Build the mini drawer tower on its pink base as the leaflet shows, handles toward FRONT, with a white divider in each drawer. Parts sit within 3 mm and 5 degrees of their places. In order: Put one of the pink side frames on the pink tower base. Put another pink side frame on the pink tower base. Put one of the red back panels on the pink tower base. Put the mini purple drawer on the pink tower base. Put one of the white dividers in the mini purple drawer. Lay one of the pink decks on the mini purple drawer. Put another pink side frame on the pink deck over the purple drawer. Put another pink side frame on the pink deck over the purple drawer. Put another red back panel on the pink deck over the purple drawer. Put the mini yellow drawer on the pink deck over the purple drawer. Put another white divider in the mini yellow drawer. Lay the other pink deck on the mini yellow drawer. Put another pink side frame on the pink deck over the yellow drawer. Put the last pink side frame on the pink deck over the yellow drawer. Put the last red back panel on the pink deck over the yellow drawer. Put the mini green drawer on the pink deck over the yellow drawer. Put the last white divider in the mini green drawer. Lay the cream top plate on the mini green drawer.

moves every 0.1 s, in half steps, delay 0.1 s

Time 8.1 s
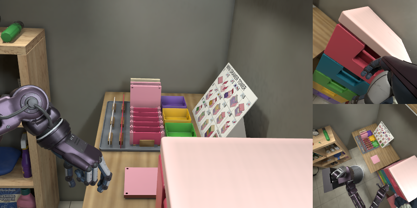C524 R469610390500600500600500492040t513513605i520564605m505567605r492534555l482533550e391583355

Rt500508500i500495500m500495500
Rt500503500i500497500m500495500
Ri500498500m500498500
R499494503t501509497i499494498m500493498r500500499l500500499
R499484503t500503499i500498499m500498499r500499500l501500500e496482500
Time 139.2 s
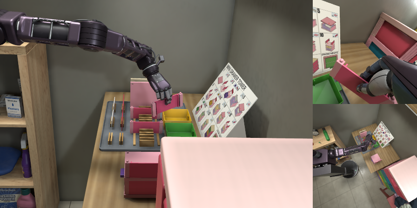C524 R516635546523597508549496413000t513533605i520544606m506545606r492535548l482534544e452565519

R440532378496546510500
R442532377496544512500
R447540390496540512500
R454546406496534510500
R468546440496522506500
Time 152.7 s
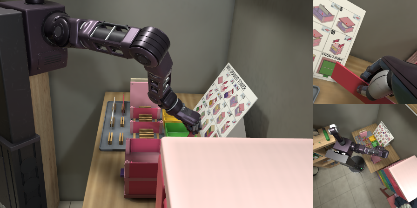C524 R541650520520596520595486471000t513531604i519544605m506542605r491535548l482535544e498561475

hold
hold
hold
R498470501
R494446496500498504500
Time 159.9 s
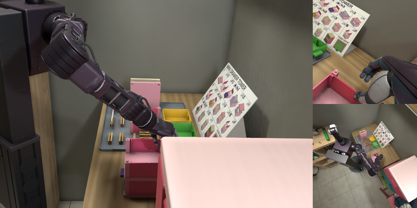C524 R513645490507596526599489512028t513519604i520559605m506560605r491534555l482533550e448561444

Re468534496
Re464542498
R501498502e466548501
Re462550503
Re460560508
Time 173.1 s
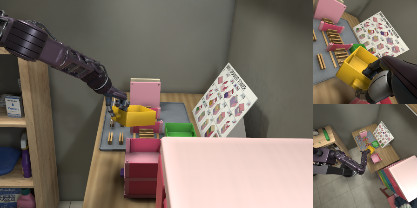C524 R473635518505600497588497548017t512524604i520554605m505553605r492536547l481535543e421557460

R518496377526550489500
R516504387528546488500
R513514397528544488500
R508522432518530492500
R504524472509514496500
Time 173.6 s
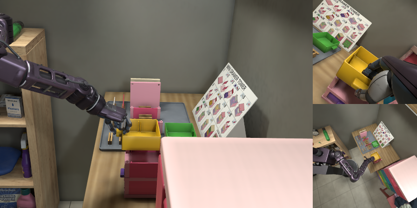C524 R477637489516597516598483506017t513524605i520554605m505553605r492536547l481535543e399565449

R501516497
R500506504
hold
hold
hold
hold
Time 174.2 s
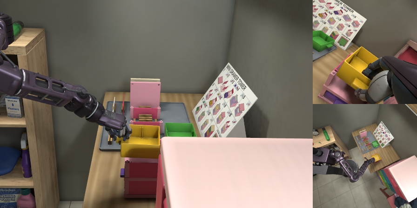C524 R478640487517597518598482503017t513524605i520554605m505553605r492536547l481535543e396570448

R502498504
Rt499512497
hold
hold
R502500504502494499500
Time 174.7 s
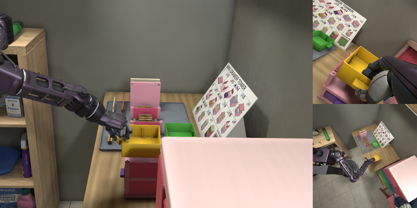C524 R478640487517597518598482503017t512524605i520554605m505553605r492536547l481535543e396570448

R502502506504490498500
R502506504508492499500
R500508500511498500500
R500510500
R499510503
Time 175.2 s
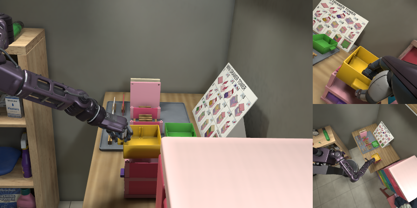C524 R478641488516596525598482506017t512524605i520553605m505553605r492536547l481535543e397569449

R498510501
R499506498496500500500
R498506501491500499500
R499508507488500498500
R499508509488500498500
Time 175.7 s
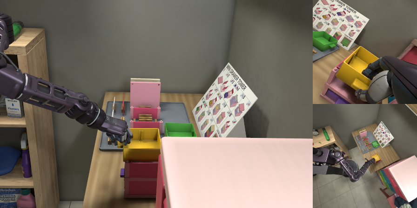C524 R478644487516596521598482507017t512524605i520553605m505553605r492536547l481535543e398571449

R499506507
R499504507
hold
hold
hold
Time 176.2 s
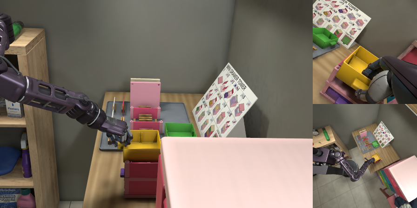C524 R478645488517597517598482508017t512524605i520553605m505553605r492536547l481535543e398574449

R499506503500502500500
R499518503500506500500
R501528502
R503534501
R505534502
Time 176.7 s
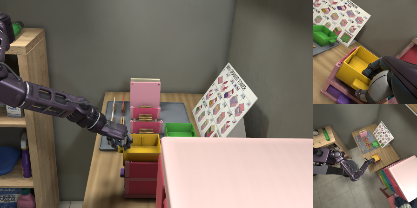C524 R479650488517597517598482505017t512524605i520553605m505553605r492536547l481535543e397578450

R508530503
R506520504
R506512504
R503508503
R501506502
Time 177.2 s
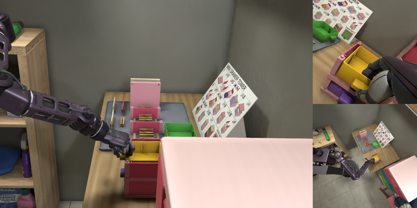C524 R480656488517597517598482505017t512524605i520553605m505553605r492536547l481535543e399584451

R499502503
hold
Rt502513497
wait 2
Rt500506498i500496499m500496498
R499498503t499500500i500499500m500499500
R499496503t500498500i500502500m500502500
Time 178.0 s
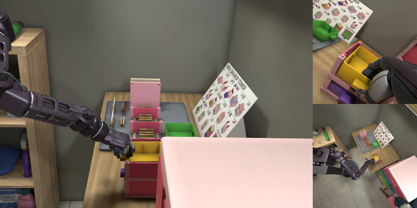C524 R481657488517597517598482505017t512524605i520553605m505553605r492536547l481535543e399585451

R499492503t500496500i500504500m500504500
R499470503t500495500i500507500m500507500r500500501l500500501
R500446504i500505500m500506500r500499504l501497503
R498428512499500503500t501498500m500503500r500499503l500499503
R495424530500500506500r500499505l501498505
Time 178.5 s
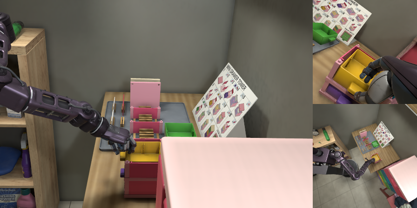C524 R481651488517597517598482505029t512518605i520560606m505560606r492535548l482535544e399580450

R491448571502500516500r500499504
R484478613503500527500r500499504l501499503
R482498633500500530500
R479500637496500528500t500501500l500500501
R477500636494500522500r500500501l500500501e595512560
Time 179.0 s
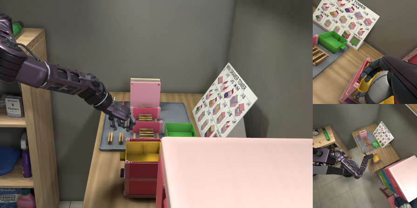C524 R477641508501598518600498505030t513518605i520560605m505560606r492534555l482533549e412568454

R476498638492498516500e597514572
R477498637489498511500
R477500636489498505500
R476500638491498499500
R475498636491498493500
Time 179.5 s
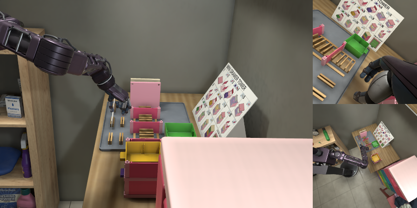C524 R471641542488599510599512505029t513519605i520560605m505560606r492534555l482533550e437570475

R472498635495500487500
R472498635499500483500
R472498635504500479500
R472504631508500477500e521502649
R471528618512500478500e507512640
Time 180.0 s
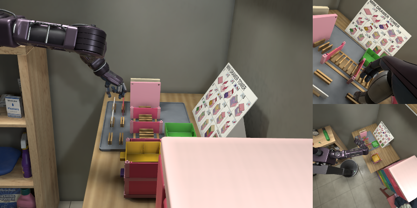C524 R465641576499600507600500505029t513519605i520560605m505560606r492534555l482533550e453568511

R476558599513498479500e494534620
R485594558507498486500e485558589
R492614523504500494500e482564560
R496604502e483556537
R498574496
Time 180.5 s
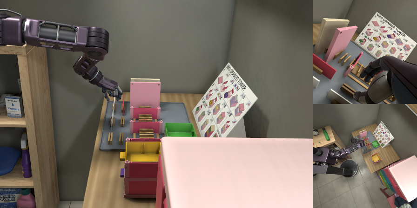C524 R461658597513598514599486504029t513519605i520560605m505560606r492534555l482533550e452578540

R498538496
hold
R497500499
hold
hold
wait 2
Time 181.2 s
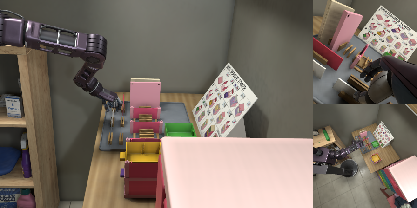C524 R461668597513598514599486504029t513519605i520560605m505560606r492534555l482533550e450584543

R499500498
R498500496
hold
R497498499
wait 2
R497516499t500505500i500495500m500495500
R497532499
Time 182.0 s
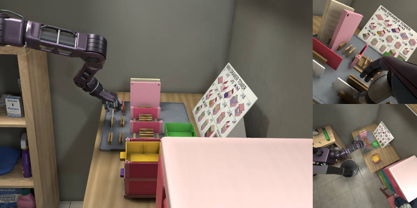C524 R461668596513598514599486504029t513519605i520560605m505560606r492534555l482533550e450584542

R497542499t500502500i500499500m500499500
R497538499t500506499i500497500m500497499r500500499
R498524501t500500499i500499500m500499500r499500500
Rt500505499i500496499m500496499r500500499
Rt500499500i500499500m500499500r500500501
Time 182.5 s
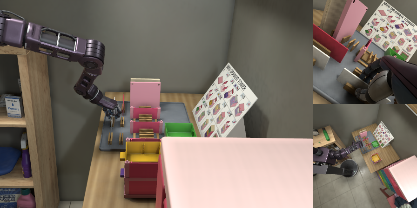C524 R461677596513598514599486504018t513525604i520555605m505555605r491534555l482533550e447589544

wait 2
Rt500503500i500495500m500496500
hold
Ri500494500m500495500
Rt500503500i500494500m500495500
Rt500503500i500494500
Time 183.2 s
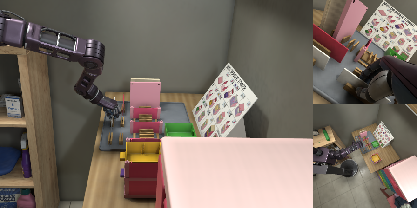C524 R461677596513598514599486504009t513528604i520549606m505550605r492534556l482533550e447589544

Ri500494499m500495500
Rt500503500m500495500
Rt499503500i500497500
Rt500502499m500500499r500500499
Rt500506497i499496498m500499498r500500498l500501498
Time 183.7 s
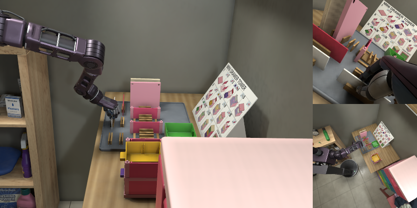C524 R461677596513598514599486504001t513530605i521544606m505544606r492534556l482533550e447589544

R497488499t501506498i498496498r500500497l501500498
R497466499t501508498i498495498m500497499e510476492
R498436501r500500498l500500498e516458482
R498408501r500500498l500500498e521446472
R497416499498500501500r500500498e517452473
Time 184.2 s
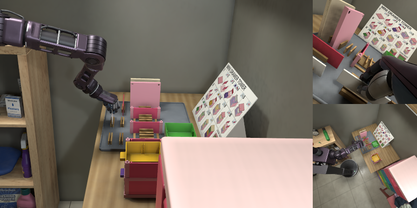C524 R461668596513598514599486504000t513531604i520543606m505544605r492534553l482533547e449585543

R497452499r500500498l500501498
R498486501
Rr500501498
hold
hold
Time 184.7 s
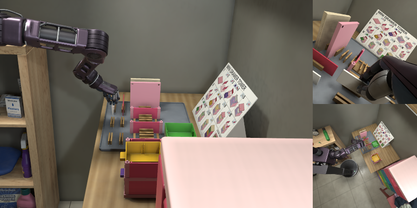C524 R461659596513598514599486504000t513531604i520543606m505544605r492534550l482534545e451579539

hold
R497470499m500497498r500501499l500501499
R499438498
R500404496502500499500e512442471
R503386486506500498500e512416467
R514400451516500496500
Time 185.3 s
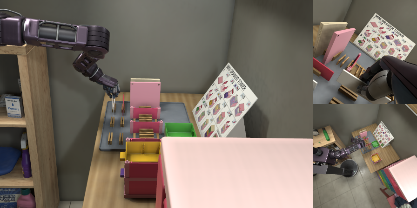C524 R461649596513598514599486504000t513531604i520543606m505544604r492535549l482535544e453573536

R524432412528502495500
R533470382536502492500e480526313
R536490370536502487500e459532309
R540498368528502484500e443522329
R538500373521502483500e433504355
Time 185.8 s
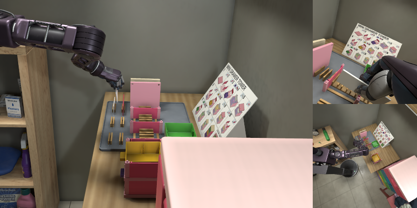C524 R468633575519591536598480499000t513531604i520543606m505544604r492535549l482535544e451569501

R538500373512502482500e427494377
R538500373506502484500
R539500375500504489500
R540502377492504492500
R540500379486504497500
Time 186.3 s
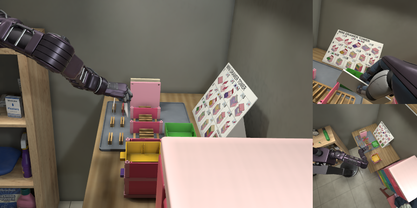C524 R479633543531584545594467495000t513531604i520543606m505544604r492535549l482535544e433567470

R543498380480504504500
R543498380477504512500
R544498382475502517500
R546498381473502524500
R544500388473502529500
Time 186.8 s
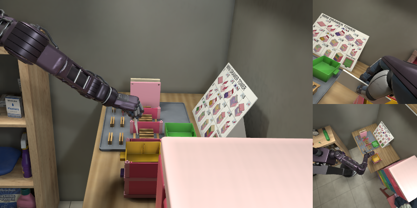C524 R490633511527592529596472498000t513531604i520543606m505544604r492535549l482535544e421557460

R534518416478502525500
R522538445485500517500
R510542472493500509500
R502532490
R497516499498502501500
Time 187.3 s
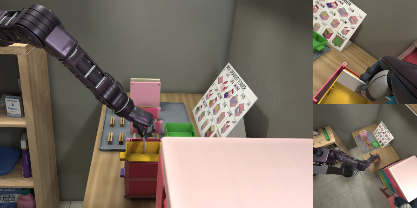C524 R498640491510598514599490501000t513531604i520543606m505544604r492535549l482535544e428550467

R497504503
hold
hold
hold
hold
hold
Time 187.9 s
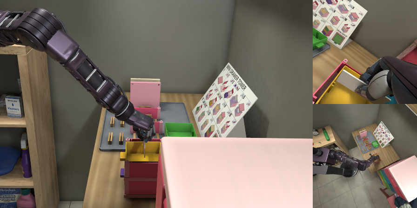C524 R498642490510599514600490500000t513531604i520543606m505544604r492535549l482535544e428551467

R498500505
hold
hold
R499498503
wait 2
R499504503502498504500t502507498m500497499
R502510504502498506500
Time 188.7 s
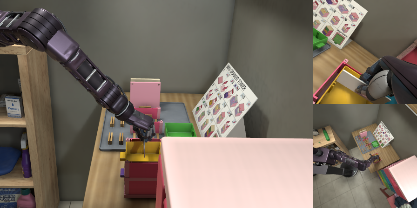C524 R497642491509599514600490500000t513531604i520543606m505544604r492535549l482535544e428551467

R502510504
R499506503501500502500
R499504503
R499508503
R499510503
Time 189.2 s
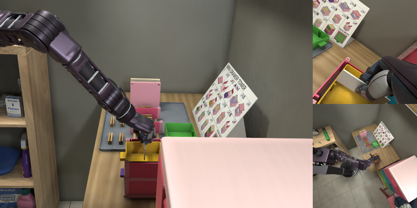C524 R498644491507599515600493501000t513531604i520543606m506544605r492535549l482535544e430552468

R499512503
R499512503
R497514503
R499508503
hold
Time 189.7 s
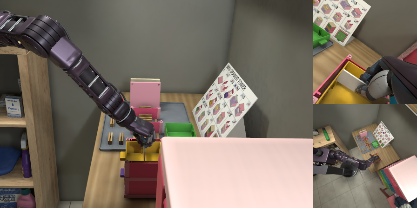C524 R498648491506599515600493501000t513531604i520543606m506544605r492535549l482535544e430555468

hold
hold
R497506503497500499500
R498516505495500498500
R500524504495502498500
R501526502
